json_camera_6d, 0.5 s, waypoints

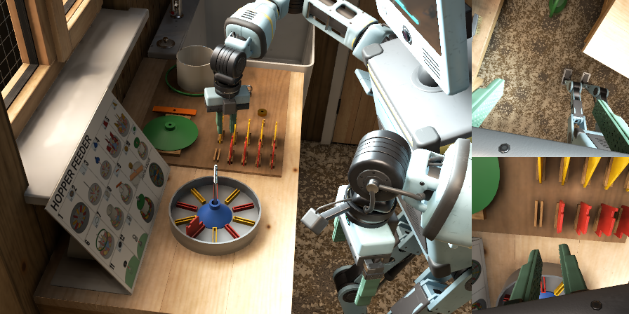R -27 -79 1500, -4 75 66, 98 -10 17, 22. L 176 165 850, -4 74 67, -15 -67 73, 110. Base. Camera 1082, 4 -74 -67
{"right": {"position": [-0.027, -0.079, 1.500], "rotation": [-0.193, -0.651, 0.734, 0.980, -0.095, 0.173], "gripper": 0.022}, "left": {"position": [0.176, 0.165, 0.850], "rotation": [-0.988, 0.070, -0.135, -0.147, -0.666, 0.731], "gripper": 0.110}, "base": [0.000, 0.000, 0.000]}

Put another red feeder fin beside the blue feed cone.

{"right": {"position": [-0.009, -0.069, 1.557], "rotation": [0.115, -0.656, 0.746, 0.993, 0.104, -0.062], "gripper": 0.022}, "left": {"position": [0.176, 0.166, 0.850], "rotation": [-0.988, 0.070, -0.135, -0.147, -0.666, 0.732], "gripper": 0.110}, "base": [0.000, 0.000, 0.000]}
